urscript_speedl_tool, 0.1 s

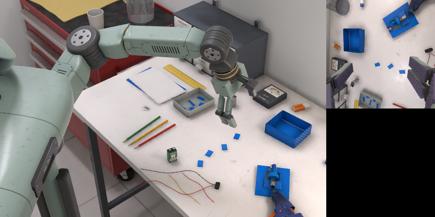R 185 859 1051, 32 94 14, -63 32 -71, 103. Camera 1061, -2 63 78, 100 4 0

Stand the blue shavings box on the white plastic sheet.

speedl(in_tool([-0.006, -0.081, 0.097, 0.14, -0.09, -1.13]), a=5)
rq_move(64)
